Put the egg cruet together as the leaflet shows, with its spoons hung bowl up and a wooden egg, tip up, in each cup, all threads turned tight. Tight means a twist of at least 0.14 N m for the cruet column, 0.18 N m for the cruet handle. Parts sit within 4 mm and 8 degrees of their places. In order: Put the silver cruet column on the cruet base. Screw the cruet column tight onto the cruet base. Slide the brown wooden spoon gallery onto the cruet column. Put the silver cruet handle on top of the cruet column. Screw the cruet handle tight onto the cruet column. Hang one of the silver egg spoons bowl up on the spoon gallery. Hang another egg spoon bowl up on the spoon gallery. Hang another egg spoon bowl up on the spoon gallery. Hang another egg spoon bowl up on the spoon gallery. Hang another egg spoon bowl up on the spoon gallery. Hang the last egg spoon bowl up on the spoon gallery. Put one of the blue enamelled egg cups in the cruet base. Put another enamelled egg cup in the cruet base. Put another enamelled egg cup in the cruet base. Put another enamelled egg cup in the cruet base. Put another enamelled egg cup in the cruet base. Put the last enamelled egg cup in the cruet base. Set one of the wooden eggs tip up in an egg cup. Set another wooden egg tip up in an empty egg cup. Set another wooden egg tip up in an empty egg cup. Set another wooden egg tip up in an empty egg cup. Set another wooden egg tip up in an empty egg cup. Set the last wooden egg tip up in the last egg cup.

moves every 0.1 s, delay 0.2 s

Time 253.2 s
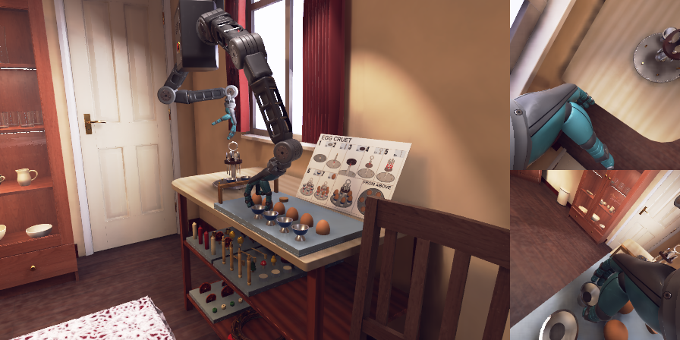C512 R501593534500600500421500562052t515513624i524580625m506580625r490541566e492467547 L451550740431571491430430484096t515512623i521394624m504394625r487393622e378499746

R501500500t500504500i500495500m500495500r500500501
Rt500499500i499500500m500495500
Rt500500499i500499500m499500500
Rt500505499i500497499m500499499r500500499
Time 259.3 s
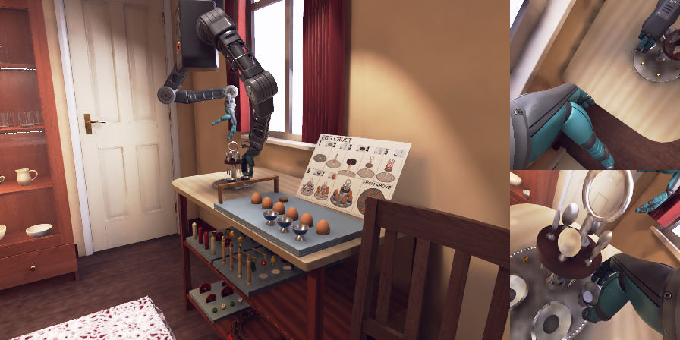C512 R490596675500600500459500591056t515511625i524582626m506582626r490541562e504495582 L451550740431571491430430484096t515512623i521394624m504394625r487393622e378499746

R504476496500496500500m500501500
R508469492500491500500r500500501
R518473482499486500500
R526482471499483501500
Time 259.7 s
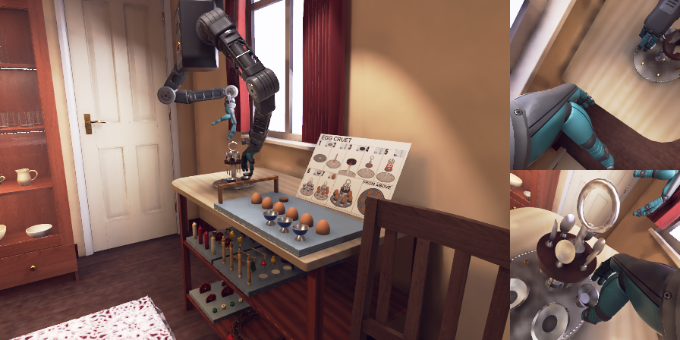C512 R490591674500600501457500590059t515510625i524584626m506583625r490540565e506492580 L451550740431571491430430484096t515512623i521394624m504394625r487393622e378499746

R530488463500481501500
R528492458500481501500
R523493454500481500500
R518494451500480500500
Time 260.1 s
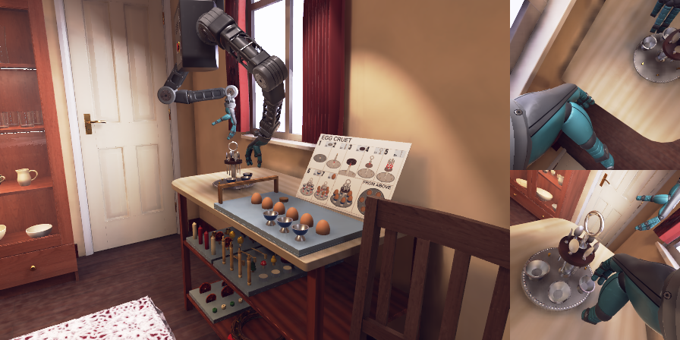C512 R498583665500600500441500580059t515510625i524584626m506584625r490540566e513482574 L451550740431571491430430484096t515512623i521394624m504394625r487393622e378499745

R513494449500480501500
R511494449500480501500
R510494448500481500500
R510495448499481500500
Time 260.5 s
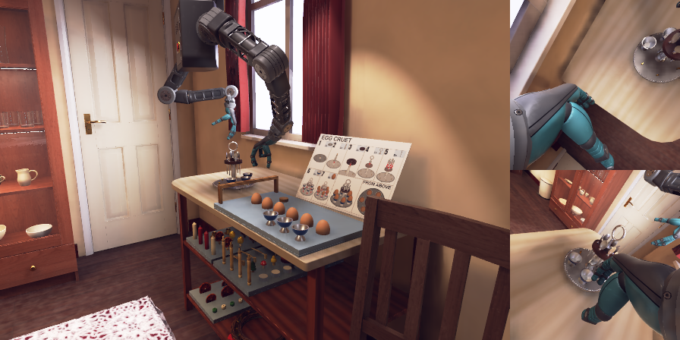C512 R507579643500600500418500558059t515510625i524584626m506584625r490540566e512474566 L451550740431571491430430485096t515512623i521394624m504394625r487393622e378499746

R509496448499480500500
R510497449500480500500
R510498448500481500500
R510500448499481500500
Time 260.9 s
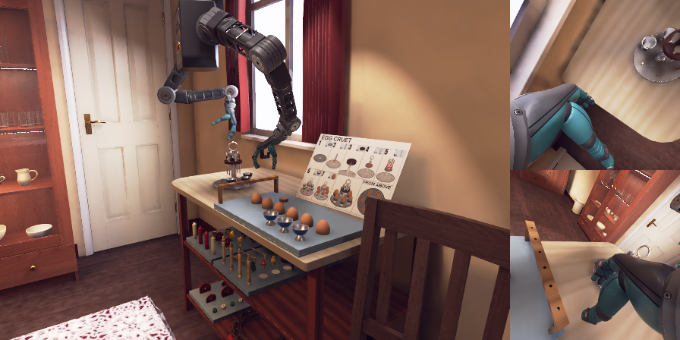C512 R510577621500600500406500533059t515510625i524584626m506584625r490540566e509468558 L451550740431571491430430485096t515512623i521394624m504394625r487393622e378499746

R509501448499480500500
R509501448500480500500
R510501448500481500500e496489492
R510502448499481500500e496491493
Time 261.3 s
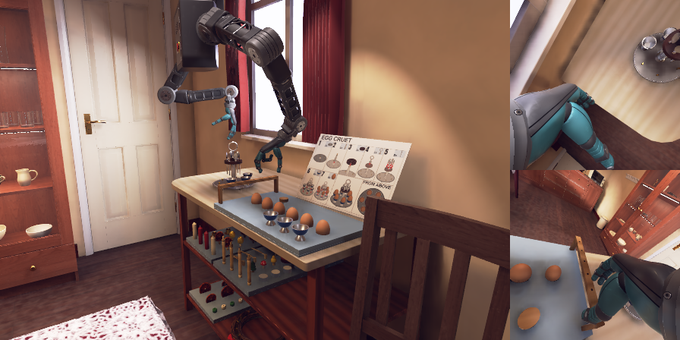C512 R514577600500600500400500505059t515510625i524584626m506584625r490540566e506463553 L451550740431571491430430484096t515512623i521394624m504394625r487393622e378499746

R510502449499481500500e497491494
R508502448499481500500e493492492
R510501448500480500500e493492492
R509501448500480500500
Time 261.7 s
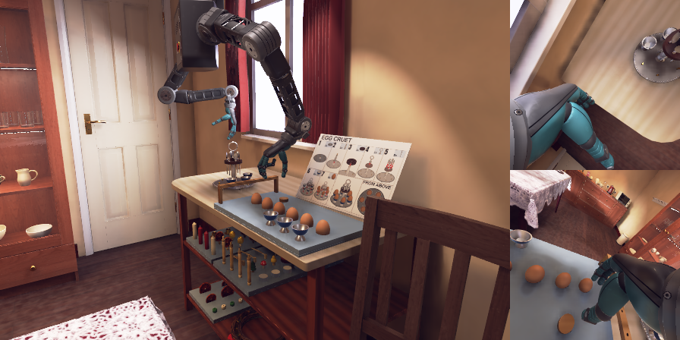C512 R517577578500600500403500477059t515510625i524584626m506584625r490540566e504458550 L451550740431571491430430484096t515512623i521394624m504394625r487393622e378499746

R511501449500481500500
R509502448500481500500
R509502449500481500500
R509501448499481500500
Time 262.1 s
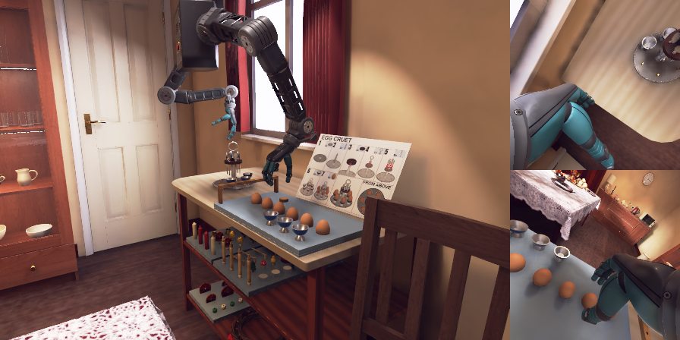C512 R521578556500600500413500451059t515510625i524584626m506584625r490540566e501455547 L451550740431571491430430485096t515512623i521394624m504394625r487393622e378499746

R510501448499480500500
R509502448500480500500
R509502448500481499500
R510502448500481499500
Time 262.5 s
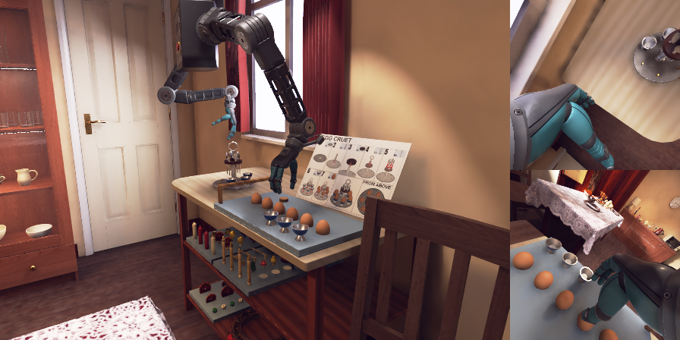C512 R524579534499600500430500429059t515510625i524584626m506584625r490540566e498453544 L451550740431571491430430484096t515512623i521394624m504394625r487393622e378499746

R509501448500481500500
R510501449500481500500
R510502449500480499500
R509505451500481499500
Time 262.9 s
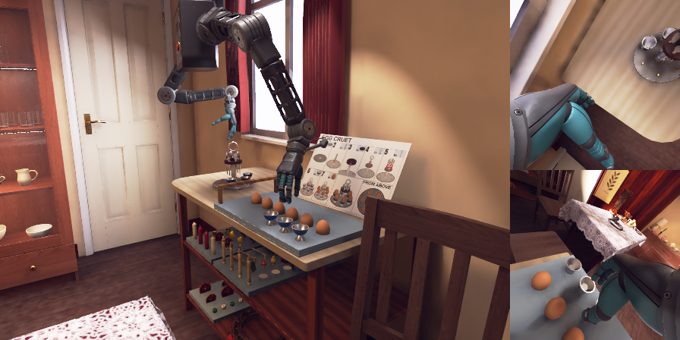C512 R527580512500600500452500412059t515510625i524584626m506584625r490540566e496453543 L451550740431571491430430484096t515512623i521394624m504394625r487393622e378499746

R507511459500483500500
R506518471500486500500e508525514
R503520484499491499500
R502517494499495499500
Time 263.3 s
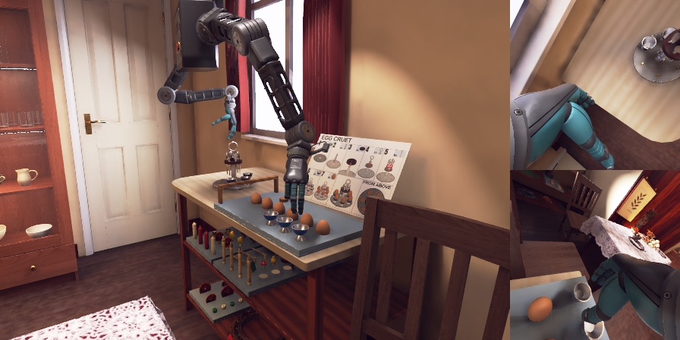C512 R530582492500600500478500403059t515510625i524584626m506584625r490540566e496458545 L451550740431571491430430485096t515512623i521394624m504394625r487393622e378499746

R500510498
hold
hold
hold
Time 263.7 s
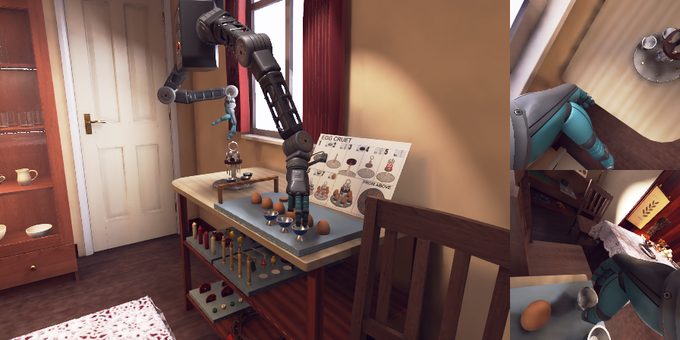C512 R531588487500600500487500401059t515510625i524584626m506584625r490540566e498466549 L451550740431571491430430484096t515512623i521394624m504394625r487393622e378499746

R500503502
R500506503
R500511504
R500514503t500505500i500495500m500494500
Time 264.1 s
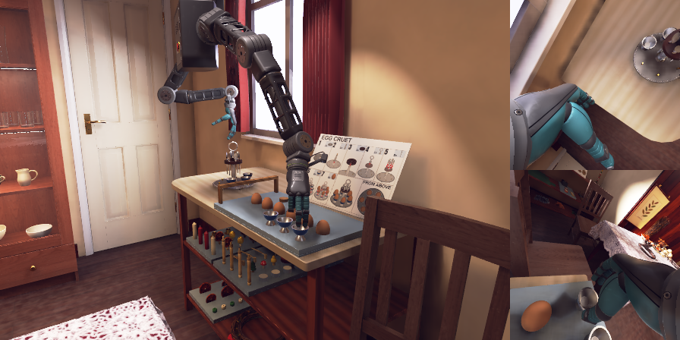C512 R531589487500600500487500401059t515510625i524584626m506584625r490540566e498467550 L451550740431571491430430485096t515512623i521394624m504394625r487393622e378499746

R500513503t500511500i500489500m500488500
R499509501t500511500i500489500
Rt500504499i499498499m500498499r500500499
Rt500504499i499501499m500499499r500500497
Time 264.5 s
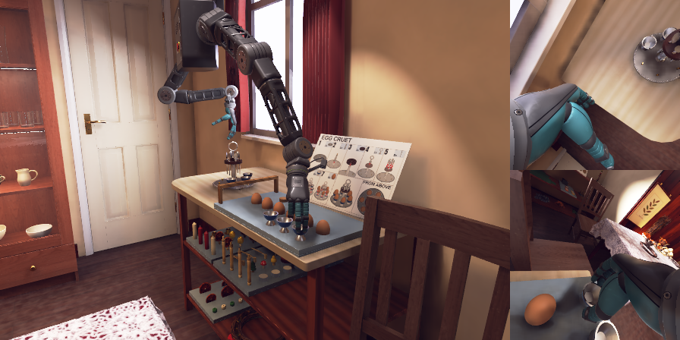C512 R531594489500600500487500401049t515514625i524579626m506578625r490540566e498472553 L451550740431571491430430484096t515512623i521394624m504394625r487393622e378499746

Rt500507499i500498500m500496499
Rt500506499i500497500r500500497
Rr500500497
hold
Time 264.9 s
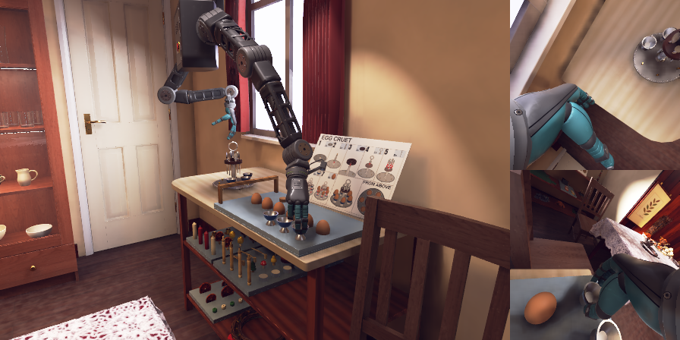C512 R531595489500600500487500401043t515518624i523576625m506576625r490540564e498474554 L451550740431571491430430484096t515512623i521394624m504394625r487393622e378499746

Rr500501498
Rr500501498
R500499500
R500493500
R500485500500501500500
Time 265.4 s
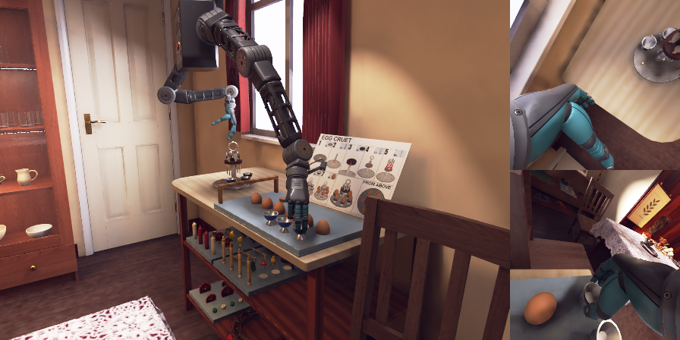C512 R531595489500600500487500401041t515518624i524574625m506575625r490541560e498474554 L451550740431571491430430484096t515512623i521394624m504394625r487393622e378499746

R498474503500502500500
R495466510501504500500
R487469523501506500500
R480477536500507500500
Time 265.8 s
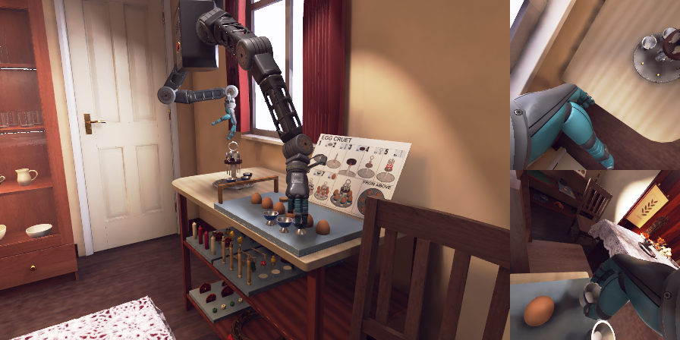C512 R531589489500600499485499401041t515518624i524574625m506575625r490541559e498466549 L451550740431571491430430484096t515512623i521394624m504394625r487393622e378499746

R474487547500508500500
R472492550501508500500
R472495552501508500500
R471496552501508501500
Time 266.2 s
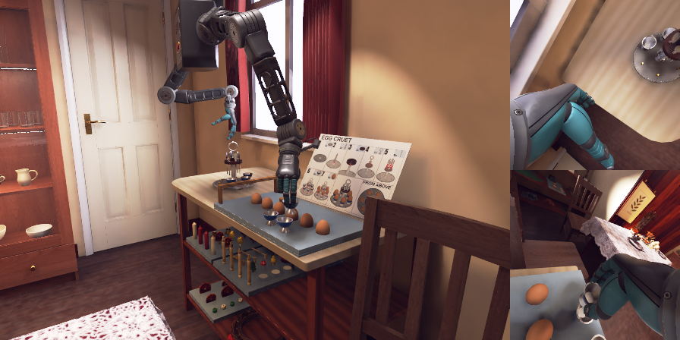C512 R525579500500600499478499403041t515518624i524574625m506575625r490541559e492449541 L451550740431571491430430485096t515512623i521394624m504394625r487393622e378499746

R471496551500508501500
R472495550500509500500
R472495551500509500500
R471495551501508500500
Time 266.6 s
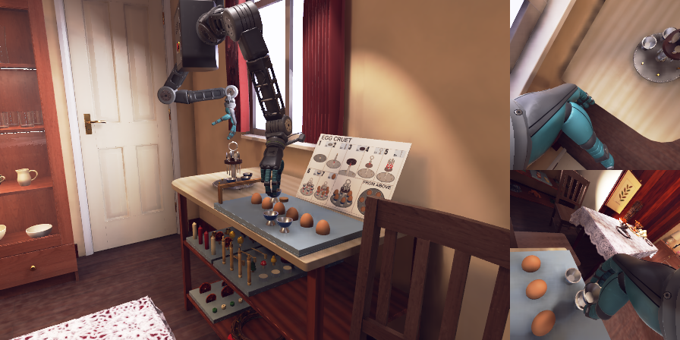C512 R512576524500600500465500406041t515518624i524574625m506575625r490541559e489445539 L451550740431571491430430484096t515512623i521394624m504394625r487393622e378499746

R471495551501508500500
R472495551500508500500
R473495551500508501500
R472495551501508501500e512512508
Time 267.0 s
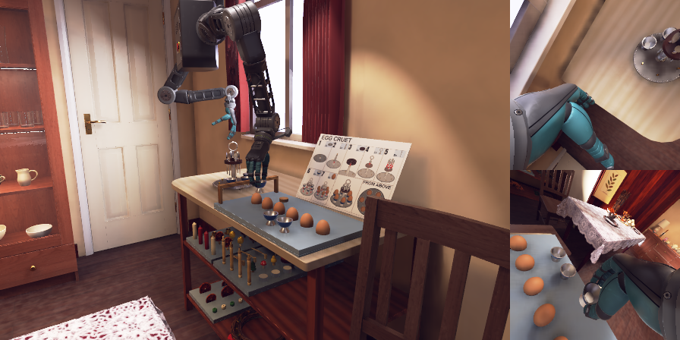C512 R502574543501600500455500411041t515518624i524574625m506575625r490541559e489446539 L451550740431571491430430484096t515512623i521394624m504394625r487393622e378499746

R471495550501508500500
R473495550500508500500
R471496551500509501500
R471497551500509501500
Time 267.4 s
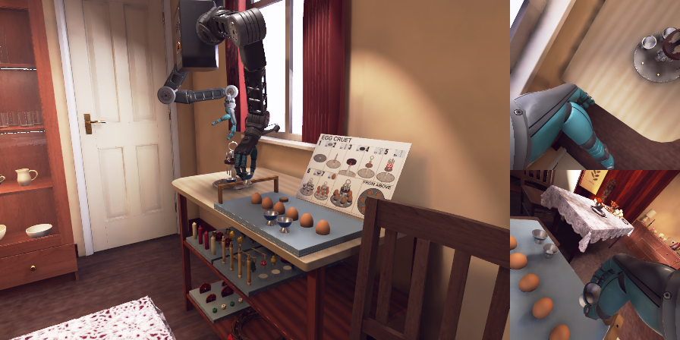C512 R490572567501600500444501417041t515518624i524574625m506575625r490541559e493451541 L451550740431571491430430484096t515512623i521394624m504394625r487393622e378499746

R472499551500508500500
R472501551500508500500
R472503551501508500500
R471505550501508500500e513534530
